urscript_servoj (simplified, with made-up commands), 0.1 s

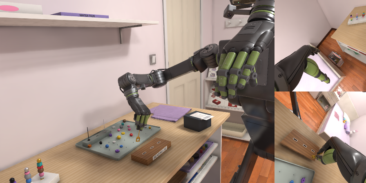R joints 48 54 -44 93 95 -86 -81, 462 -271 136, 19 -7 -98, -27 95 -12, 0, tips 16 36 125, 17 50 125, 6 43 70, -10 40 63, -21 40 57. L joints 81 42 -41 105 60 -110 43, 509 228 403, 0 0 -100, -100 0 0, 96, tips 15 12 123, 21 -106 124, 4 -106 125, -13 -107 122, -28 -104 102. Torso joints 442. Base. Camera 934 502 511, -51 -83 -22, -84 53 -7
right: servoj([0.8434, 0.9416, -0.7729, 1.6167, 1.6550, -1.4961, -1.4158])
right: rq_move(255)
right: set_thumb([0.016, 0.036, 0.125])
right: set_index([0.017, 0.050, 0.125])
right: set_middle([0.006, 0.043, 0.070])
right: set_ring([-0.010, 0.040, 0.063])
right: set_little([-0.021, 0.040, 0.057])
left: servoj([1.4118, 0.7280, -0.7107, 1.8298, 1.0518, -1.9213, 0.7512])
left: rq_move(0)
left: set_thumb([0.015, 0.012, 0.123])
left: set_index([0.021, -0.106, 0.124])
left: set_middle([0.004, -0.106, 0.125])
left: set_ring([-0.013, -0.107, 0.122])
left: set_little([-0.028, -0.104, 0.102])
set_torso([0.442])
set_base([0.000, 0.000, 0.0000])

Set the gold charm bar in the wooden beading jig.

right: servoj([0.8622, 0.8905, -0.8007, 1.6151, 1.6611, -1.5689, -1.5885])
right: set_thumb([0.017, 0.041, 0.124])
right: set_ring([-0.010, 0.041, 0.063])
right: set_little([-0.021, 0.040, 0.056])
set_base([0.000, 0.000, 0.0001])
